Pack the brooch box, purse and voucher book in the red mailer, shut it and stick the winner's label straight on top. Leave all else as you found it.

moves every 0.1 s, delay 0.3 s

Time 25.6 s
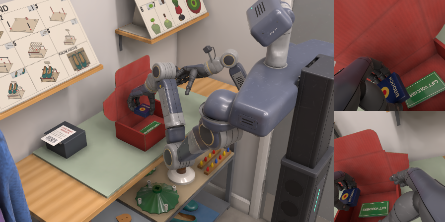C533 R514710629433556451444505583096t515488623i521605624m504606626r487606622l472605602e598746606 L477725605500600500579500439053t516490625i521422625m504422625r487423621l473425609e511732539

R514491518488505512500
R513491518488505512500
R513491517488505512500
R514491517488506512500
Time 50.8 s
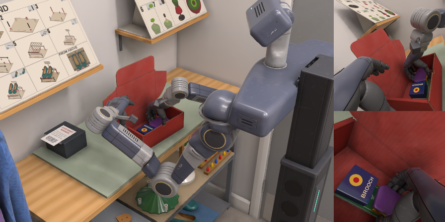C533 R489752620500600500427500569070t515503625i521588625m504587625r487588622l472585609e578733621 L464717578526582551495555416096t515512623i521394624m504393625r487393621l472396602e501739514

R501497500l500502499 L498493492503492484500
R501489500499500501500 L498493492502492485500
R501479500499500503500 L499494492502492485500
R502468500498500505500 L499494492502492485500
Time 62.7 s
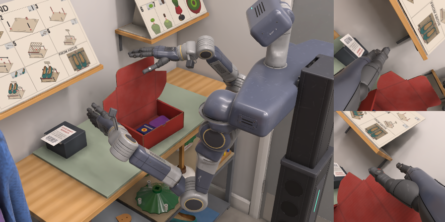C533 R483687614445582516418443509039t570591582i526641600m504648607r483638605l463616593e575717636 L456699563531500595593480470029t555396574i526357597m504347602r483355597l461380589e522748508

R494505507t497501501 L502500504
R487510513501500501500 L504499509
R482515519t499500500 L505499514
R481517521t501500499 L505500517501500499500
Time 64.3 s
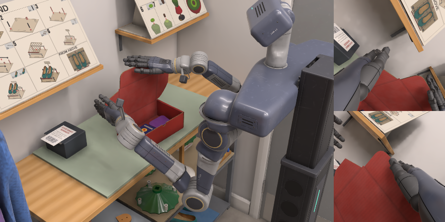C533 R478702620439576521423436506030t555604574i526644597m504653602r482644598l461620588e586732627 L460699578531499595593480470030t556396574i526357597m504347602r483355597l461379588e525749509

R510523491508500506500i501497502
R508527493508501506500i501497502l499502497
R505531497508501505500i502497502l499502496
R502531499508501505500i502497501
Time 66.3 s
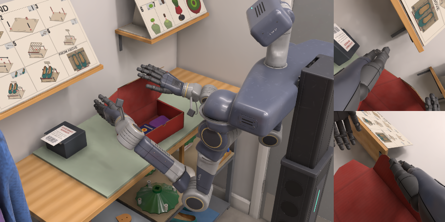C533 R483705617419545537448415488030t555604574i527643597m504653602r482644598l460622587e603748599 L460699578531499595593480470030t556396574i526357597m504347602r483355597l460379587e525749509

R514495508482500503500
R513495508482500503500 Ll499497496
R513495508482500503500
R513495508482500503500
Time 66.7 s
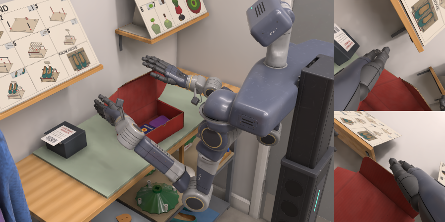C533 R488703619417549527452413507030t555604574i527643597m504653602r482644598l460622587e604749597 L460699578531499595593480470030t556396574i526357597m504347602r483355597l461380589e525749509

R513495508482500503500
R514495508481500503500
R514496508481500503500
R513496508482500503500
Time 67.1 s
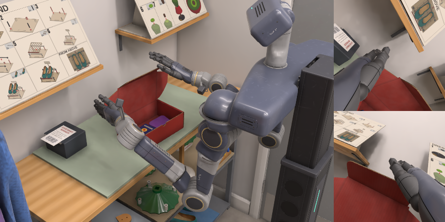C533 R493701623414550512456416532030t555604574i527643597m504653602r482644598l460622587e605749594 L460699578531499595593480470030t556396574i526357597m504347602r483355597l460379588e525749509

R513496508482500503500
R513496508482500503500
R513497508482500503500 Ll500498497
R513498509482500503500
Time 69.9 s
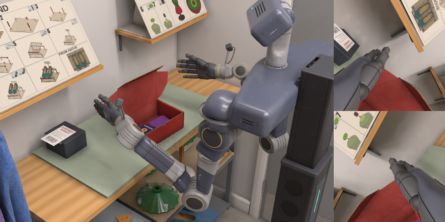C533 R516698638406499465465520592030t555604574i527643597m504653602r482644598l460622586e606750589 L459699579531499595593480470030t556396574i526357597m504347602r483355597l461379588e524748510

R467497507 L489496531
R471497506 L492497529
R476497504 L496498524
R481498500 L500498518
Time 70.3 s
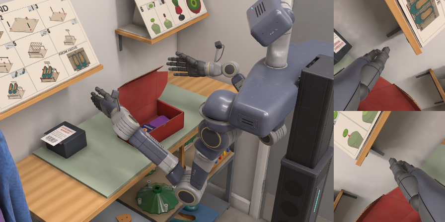C533 R503697642407500464465520592030t555604574i527643597m504653602r482644598l460624584e604747603 L454697593531499595593480469030t556396574i526357597m504347602r483355597l461379588e517745516

R488499495 L504499510
R495500492l500499501 L509500505500500500500l499499498
R498500487 L513500503l499499498
R499501484 L515500502l499503502
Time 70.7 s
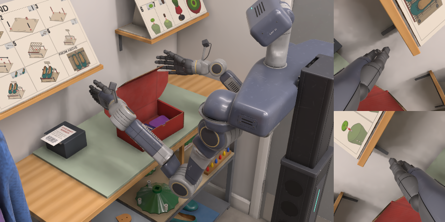C533 R492697644406500465466520592030t555604574i527643597m504653602r482644598l460626582e600745609 L452696602530499595593480470030t556396574i526357597m504347602r483355597l461377586e516744520

R500501482l499496504 L518501502l499501500
R501501480 L521501501l499502500
R502502478 L523502500l499504503
R504503479l498496504 L521503497l498503501
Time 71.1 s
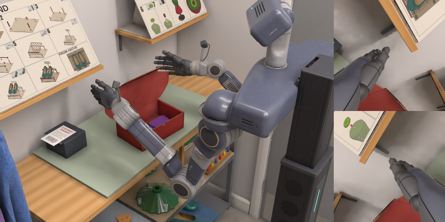C533 R493697641406501467467519593030t555604574i527643597m504653602r482644598l461627579e600746606 L455697602529501596594481472030t556396574i526357597m504347602r483355597l461376584e518745518

R503504478l498497504 L520503496l498500498
R502504478l498497504 L519503497l498498497
R502504478l499497504 L519504498l498497496
R501503479l500496504 L519504499l499501502
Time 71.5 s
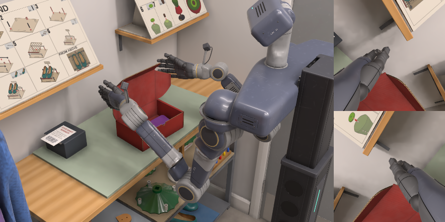C533 R495697634406501466467519592030t555604574i527643597m504653602r482644598l460623583e602748600 L463697601530500595594481470030t556396574i526357597m504347602r483355597l460378585e523747515

R499503480l501497504 L519503501l500503504
R498504481l501499502 L518504502l500503505
R499505481l500498503 L517505503
R501507482l499498503 L516506500l499503504
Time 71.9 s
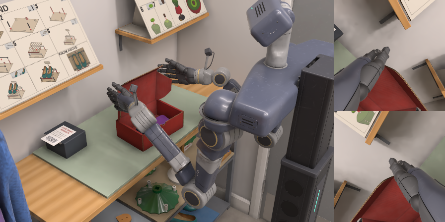C533 R495699626406500466466520592030t555604574i527643597m504653602r482644598l459621587e603750593 L471699600531500595593480470030t556396574i526357597m504347602r483355597l459376582e528749510

R504509484 L515509496l499504505
R507510485l499498502 L514510493r499501501l499503503
R509511485 L513511491l499503503
R510511486 L513511490r498503503
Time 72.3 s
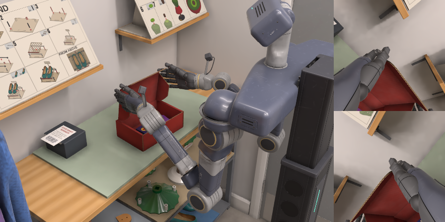C533 R496701619406500466467519592030t555604574i527643597m504653602r483647595l461622587e605751585 L478701600530499595594481471030t556396574i526357597m504347602r484354596l460376584e533750505

R511512486l499499500 L513511490l500503503
R511512486499498500500r498497504l498500499 L513511490500501499500r498503504l500503504
R511512487500497499500m498499501l499501498 L513511490499502500500m500500501r498503504
R511512488501497497500r499496505 L512511490497503502500r498503504
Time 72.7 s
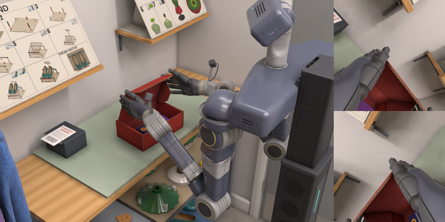C533 R500706614406500466467519592030t555604574i527643597m506654601r483647595l461620589e609750571 L482706596530500595594480471030t556396574i526357597m505347602r483354595l460378585e539751497

R511512489503495494500l500502496 L510511490494505504500r498503503l500500501
R511512491505493492500m497498503l500502496 L508512489491507505500m499500499r498504504
R511512492507493491500m496498503l500503494 L507512489490507507500m498500500r499503503l500499499
R511512492508492489500l500504493 L507512490489507508500m498500499
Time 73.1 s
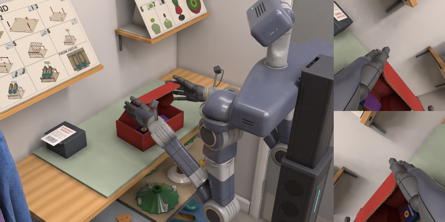C533 R505711610407505464465518592030t555604574i527643597m506655600r482646597l460619590e613748561 L487711591532504595593482469030t556396574i526357597m505345601r482354597l460380588e544750492

R511513492509491489500m497498502l500504494 L507512490488508508500m498502502l501499498
R511513493509491489500m497499501r500497503l500501499 L505512489489508509500r500502502
R511514494509492488500m497498502 L505512489489508510500m499503503r501500500l500499498
R510514495510491488500m497496504 L505512490488509510500m500503503r501498498l500499499
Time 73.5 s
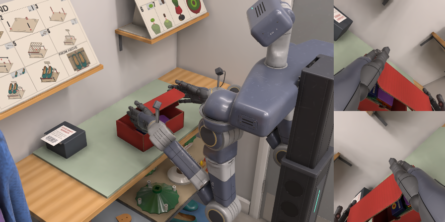C533 R509717607413523456458512590031t555604574i527643597m505655600r482644598l460622584e613748561 L490718587540523589592487462031t556396574i526357597m504345600r481356599l460379587e544750493

R510513496510490488500i499500500m499496505r501502498 L504512491488509510500m500503503r501498498
R509512496510490488500m500495505r501503497 L503513491488509510500
R509512497510490489500i499499501m500495506 L503512491488509509500m501503504
R509513497510490489500i499499501m501495506 L503512492488510509500
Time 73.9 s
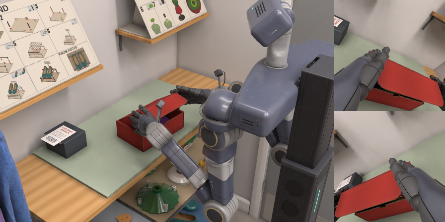C533 R514724605425544452449506586031t555604574i528644596m502655600r482642601l460623584e612749565 L492724582545544577588493453030t556396574i526356596m503346600r482356598l460377585e542751496

R509513497510490489500m502495506 L503512492489510509500
R508512497509491491500m502494507 L503512492491509509500m502505506
R506510497507492494500m503494507 L503510495493507507500
R504507497505494496500m504493507 L503507497496506504500m503506507
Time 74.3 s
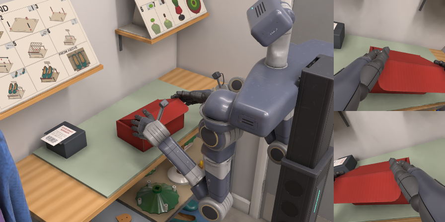C533 R519731605440564451439503579031t555604574i527644597m502655599r483645598l460623585e610750571 L493730577546564562582496442031t556396574i526356596m503345599r482355598l460377585e538751500

R501503497502496498500m505493508 L503503499498504502500m503506507
Ri501500500m505493508 Lm504507508
Rm506493508 L503500501
Rm506492508 Lm505507508
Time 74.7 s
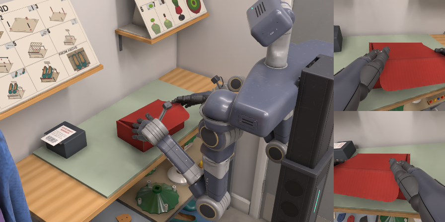C533 R522735605450573454433501574030t555604574i526643597m501655600r483645598l460623585e609750572 L493735575544573552577499436031t556396574i526356596m502345600r482355598l460377585e537751500

R500498497m507492508 L502498501m505508509
R500493500 L499493500m506508509
R501488504m508493508 L495487499
R503483509500498500500m508493507 L490482497m506507507
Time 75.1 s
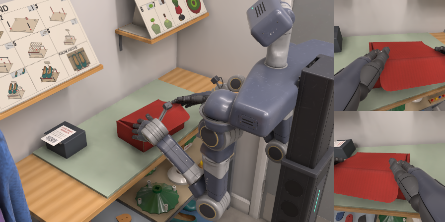C533 R522734605450573454433501574030t555604574i527644597m501653602r483645598l460623585e609750572 L493734575544573552577498436030t556396574i526356596m502346601r482355598l460377585e537751501

R505479514500498500500m506495505 L486478493
R508478519500498500500 L481476489500501501500m502504504
R508481524499497500500m498504497e489496542 L481475486499501503500m498496496
R501485528498494499500m495506494e490492546 L486473485498501507500m496494494
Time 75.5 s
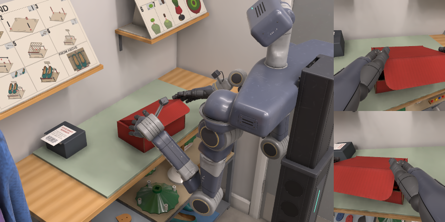C533 R523728609451573453432502573027t555604574i527644597m509647609r483645598l460623585e604751583 L488727573545573551576498435027t556396574i526356596m508353608r482355598l460377585e529749508

R493490529497490499500m495506494e489489546 L493471489497501511500m497494493
R484496526496487499500e488487542 L501470499497501514500m498497496
R478500521495486499500 L507471509496502516500
R474501515495485500500 L511472517496502516500
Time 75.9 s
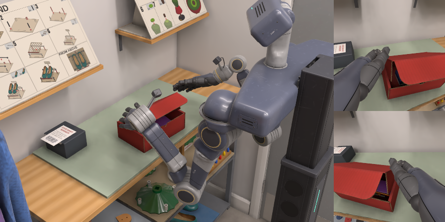C533 R523721621457572446425504566029t555604574i527644597m506652604r483645598l460623585e599747602 L481716567538579548575504434029t556396574i526356596m505348604r482355598l460377585e516745516

R472502510495484500500 L515476524496502516500
R471503508495485499500 L517483529496501517500
R472505507495485499500 L518489533496501517500
R473506506495485499500 L519495536496502517500
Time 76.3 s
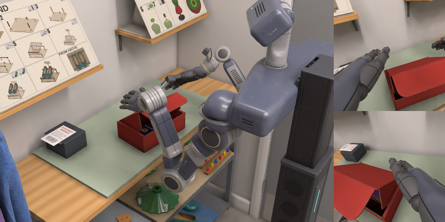C533 R513722628472568432412510546030t555604574i527644597m505654602r483645598l460623585e593740617 L485704574518589542571518432030t556396574i526356596m504347602r482355598l460377585e508739525

R474507503495485499500 L520498538496502517500
R476511499495485499500 L520499538496502517500
R478514495495485499500 L518499534496502516500
R481516493496487499500 L514499526497501512500
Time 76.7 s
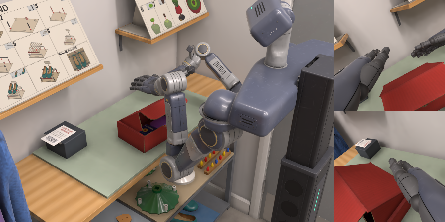C533 R501724630492562422404515522030t555604574i527644597m505654602r483645598l460623585e583731626 L492702590495593536563531428030t556396574i526356596m504347602r482355598l460377585e509736531

R485517492497489499500 L509499517498501508500
R490518490498493499500 L504499507
R494517489499496500500 L502500500501500501500
R497514491 L501500498
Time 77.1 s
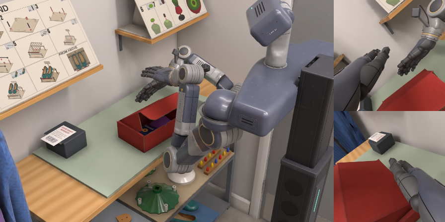C533 R493731628510557418401517500030t555604574i527644597m505654602r483645598l460623585e574724629 L497701603478592531554538425030t556396574i526356596m504347602r482355598l460377585e510734536

R499509494
hold
R501501498
hold
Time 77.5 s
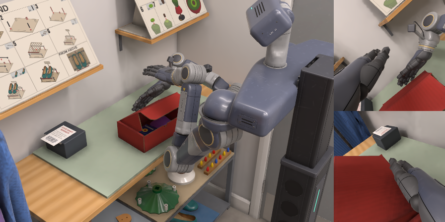C533 R491737625513556418402517496030t555604574i527644597m505654602r483645598l460623585e572725627 L498702603477592532554539425030t556396574i526356596m504347602r482355598l460377585e511734536

hold
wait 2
L500500499
L499500498
R500499499
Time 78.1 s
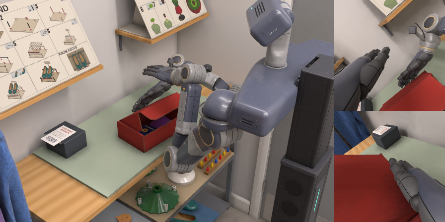C533 R491738624513556418402517497030t555604574i527644597m505654602r483645598l460623585e573726627 L498702603477592532554539425030t556396574i526356596m504347602r482355598l460377585e511734536

hold
L501499499
hold
Lt507505503i500503504m500501501
Lt521527517i498511512m500510509r501504504l500501501
Lt518556536i496526522m500521517r503513512l503504505
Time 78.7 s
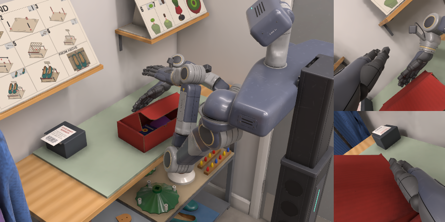C533 R491737625513556418402517497030t555604574i527644597m505654602r483645598l460623585e572726627 L497702603477592532554539425030t556396574i526356596m504347602r482355598l460377585e510734536

Lt489582545i496527520m499535519r504528520l507510511
Lt443591534i497526515m499531514r504524516l510517516
Lt446564517i498516508m500523508r503522511l508512510
Lt461535501i499508504m500513503r502513505l504506505
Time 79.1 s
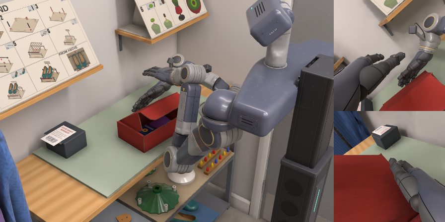C533 R491737625513556418402517497030t555604574i527644597m505654602r483645598l460623585e572726627 L497702603477592532554539425058t575446607i523379617m504368618r485369610l463381590e511734536

Ll502503502
Lt493505498r500504501
Lt496497501i500502501m500503500r500504500l502504502
R502499498 L500500499t498488501i500510501m500511500r500512500l501508505
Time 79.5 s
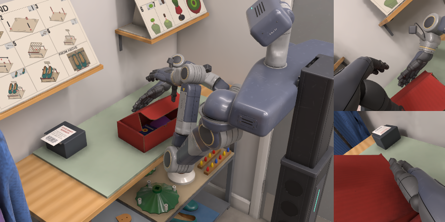C533 R491737625513556418402517497030t555604574i527644597m505654602r483645598l460623585e572726627 L497702603477592532554539425096t519510624i521395624m504393626r488392621l470393601e510734536

R503499497 L500502499t499484501i500512501m500512500r500513500l500508505
R504499496 L500503500i500511500m500511500r500513500
R504499495 L500504500t500490500i500509500m500511500r500512500l500507503
R504499494 L500505500t500495500i500508500m500510500r500506500l501508503
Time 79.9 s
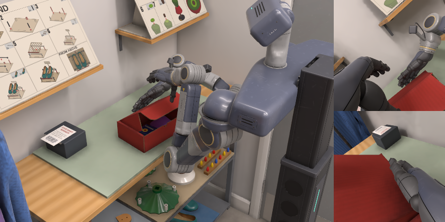C533 R491737624513556418402517496030t555604574i527644597m505654602r483645598l460623585e573726627 L497702603477592532554539425082t515501625i521405626m504403626r488403621l472401605e511734535

R505499494499501499500 L500505500t500496500i500503500m500505500r500505500
R504499495 L500504500i500502500m500503500l500504500
R503499497500500500500 L500504500t500496500i500499500l500502500
L500504500t500499500l500499499
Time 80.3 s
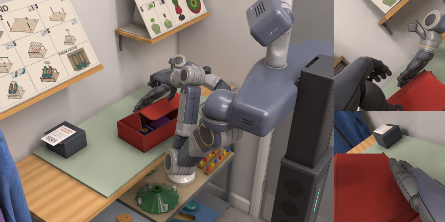C533 R493737622512555418402518497030t555604574i527644597m505654602r483645598l460623585e575728626 L497704603477592532554539425062t515492625i521415626m504414626r488413621l473411609e511736534

R501500498 L500505500t500497500i500501500m500501500l499498499
L500506499t500501500l500501500
L501507498l499497499
Rl500499501 L501507498t500502500
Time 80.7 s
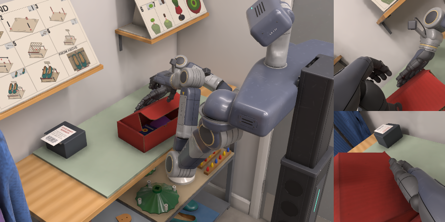C533 R494737621512555418402518497030t555604574i527644597m505654602r483645598l460623585e575729625 L497706604477592532554539425060t515489625i521414626m504415626r488415621l474416611e512737532

Rl500501500 L501507498
L501508497
Rl500500501 L502508497
L501508497
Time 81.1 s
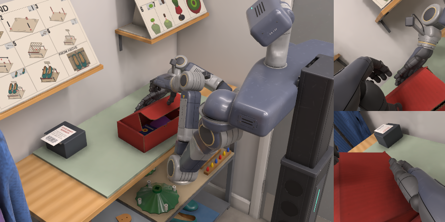C533 R494737621512555418402518497030t555604574i527644597m505654602r483645598l460623585e575729625 L497710604477592532554539425060t515490625i521415626m504416626r488415621l473417611e514739529

Rl500498502 L500509498
Rl501497503 L499511499
L499513500
Rl500501499 L497513502
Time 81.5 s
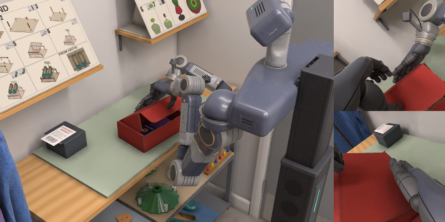C533 R494737621513555418402518497030t555604574i527644597m505654602r483645598l460623586e575729625 L497714603477592532554539425060t515490625i521415626m504416626r488415621l473417611e516742525

Rl500502497 L495512504
L493511506
Rl499502498 L492509507500500500500
Rl499501499 L491507507t499497500
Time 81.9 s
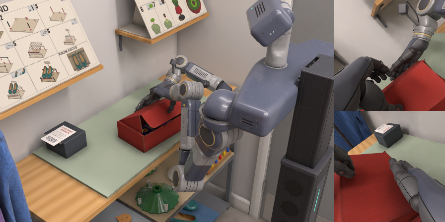C533 R494737621513555418402518497030t555604574i527644597m505654602r483645598l460622586e575729625 L496719604477592531554539425062t516492624i521415626m504416626r488415621l473417611e518744521

Rl499501499 L490506508t499496500
Rl500501499 L491505507t499494500
Rl500500499 L493504506t499493500
Rm500501499l501499501 Lt499492500
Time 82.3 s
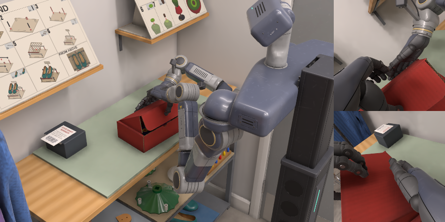C533 R494737621512555418402518497030t555604574i527644597m505654602r483645598l460624584e575729625 L492722607478592531554538425065t515495624i521415626m504416626r488415621l473417611e518744521

Rm500499500 Lt499492500
L499500500t499492500
Rm500499501l500499501 Lt500492500
Lt501492500
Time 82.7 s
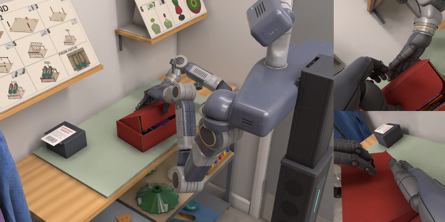C533 R494737621512555418402518497030t555604574i527644597m504654601r483645598l460624584e575729625 L491724609478592531554538425063t514493624i521415626m504416626r488415621l473417611e517744521

Rl500499501 Lt501491500
Rm500499501l500499501 Lt502494500m500503499r500503500l499495498
L501501499502501501500t502498501i500508500m500505500r500505500l499504498
Rl500499501 L501504497503501502500m500505500r500505500l499505499
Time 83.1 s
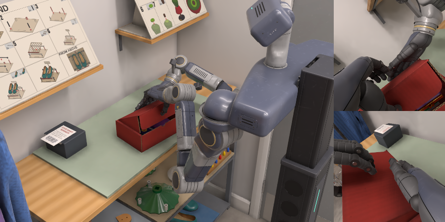C533 R494737621512555418402518497030t555604574i527644597m504654601r483645598l460623585e575729625 L491724609478592531554538425062t513492624i521415626m504416626r488415621l473416611e517744521

Rm500499501l500499501 L502507496504501503500t501499500i500503499m500505500r500505500
L502508495505502503500t500496500m500500499r500506500l500502499
Rl500499501 L502509494504502503500t500491500i500501500m500500499
Rl500499501 L503509494503501503500t500491500l500501500
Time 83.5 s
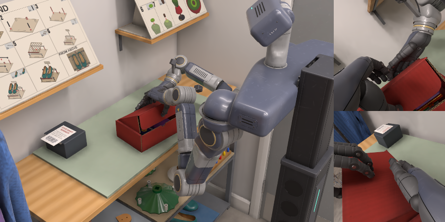C533 R494737621512555418402517497030t555604574i527644597m504654601r483645598l460622586e575729625 L491725608476591534552542426057t515493625i521422626m504421625r488420621l472421610e520746517

L504509494i500505500m500502500l500501500
Rm500499502 L504508495500500500500r500501500
L504506495496500497500t500498500i500503500m500501500
L505503496492500494500t500501500i500501500
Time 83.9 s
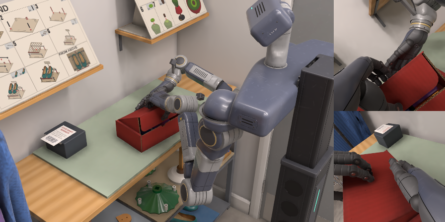C533 R494737621512555418402518497030t555604574i527644597m504654601r483645598l460621587e575729625 L492729606473588539549547427055t516490625i521419626m504420625r488424622l472423609e525749509

Rm501499501l500501500 L505502496490500493500i500501500l500499500
Rm501498502l500502499 L505502497490500493500t500501500i500501500m500501500r500499500l500498500
L505502496493501495500t499500500i500500499m500501500
Rm500499500l500501499 L505503496496501497500t500499500i500500499
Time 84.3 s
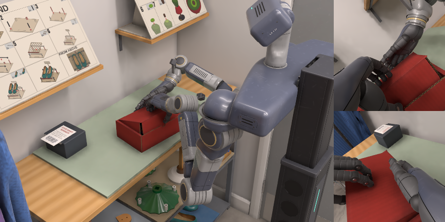C533 R494737621512555418402517497030t555604574i527644597m504654602r483645598l460621587e575729625 L494731605480593530552536423057t516490625i521418626m504419625r488425622l473423609e522747513

Rm500499500l500498502 L505506496499500499500t500499500i500501500r500499500
L504508496m501504499
Rm499500500 L504510495501500501500
Rl500501498 L504511495502500502500m501506499
